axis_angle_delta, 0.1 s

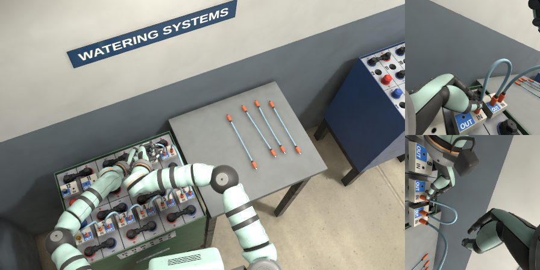R 597 -6 1069, 35 -77 -53, 92 38 6, 5, tips 13 27 104, 13 52 105, 5 36 62. L 642 32 924, -3 -85 -52, -100 3 0, 0, tips 14 -31 105, 14 -44 106, 6 -37 59. Base. Camera -12 12 2394, 42 -13 -90, -25 -97 2

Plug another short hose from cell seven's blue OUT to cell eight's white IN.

right position: 0.0 -0.1 -0.1; gripper: 0.5; thumb: 0.0 -0.1 0.0; index: 0.0 0.0 0.0; middle: 0.0 0.0 0.0
left position: -0.2 0.1 0.2; rotation: -0.01 -0.17 -0.98 0.1; thumb: -0.1 0.1 -0.1; index: -0.1 -0.5 0.0; middle: 0.0 0.0 0.2
base: 0.0 0.0 0.0
